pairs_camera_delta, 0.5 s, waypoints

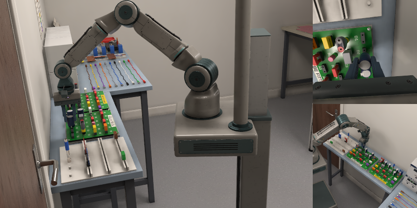R -376 63 1658, 5 93 37, -97 13 -20, 28. Base. Camera 725, -6 -93 -36

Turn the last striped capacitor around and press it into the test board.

position x=+2 y=+17 z=+5 rotation rx=+0.0 ry=-0.5 rz=-0.2 grip=-28 | base forward=+0 left=+0 turn_left=+0.0
